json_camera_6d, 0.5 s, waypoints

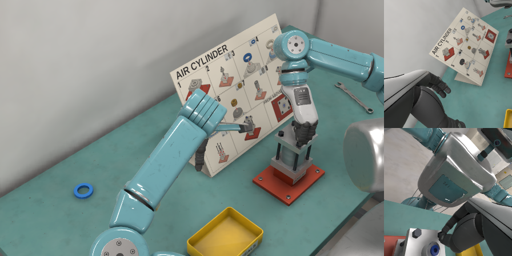R 256 27 1232, -1 75 66, 19 65 -73, 0, tips 15 39 122, 17 54 124, 7 44 66. L 3 52 1116, 0 75 66, 27 64 -72, 63, tips 15 -8 125, 21 -86 126, 4 -86 126. Base. Camera 1005, 0 -75 -66
{"right": {"position": [0.256, 0.027, 1.232], "rotation": [0.981, -0.117, 0.153, 0.192, 0.650, -0.735], "gripper": 0.000, "thumb": [0.015, 0.039, 0.122], "index": [0.017, 0.054, 0.124], "middle": [0.007, 0.044, 0.066]}, "left": {"position": [0.003, 0.052, 1.116], "rotation": [0.963, -0.175, 0.203, 0.268, 0.637, -0.723], "gripper": 0.063, "thumb": [0.015, -0.008, 0.125], "index": [0.021, -0.086, 0.126], "middle": [0.004, -0.086, 0.126]}, "base": [0.000, 0.000, 0.000]}

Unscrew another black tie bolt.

{"right": {"position": [0.258, 0.029, 1.236], "rotation": [0.590, 0.533, -0.607, -0.808, 0.392, -0.440], "gripper": 0.013, "thumb": [0.015, 0.028, 0.125], "index": [0.015, 0.066, 0.126], "middle": [0.007, 0.044, 0.075]}, "left": {"position": [0.004, 0.051, 1.117], "rotation": [0.964, -0.175, 0.203, 0.268, 0.637, -0.723], "gripper": 0.064, "thumb": [0.015, -0.007, 0.125], "index": [0.021, -0.086, 0.126], "middle": [0.004, -0.085, 0.125]}, "base": [0.000, 0.000, 0.000]}
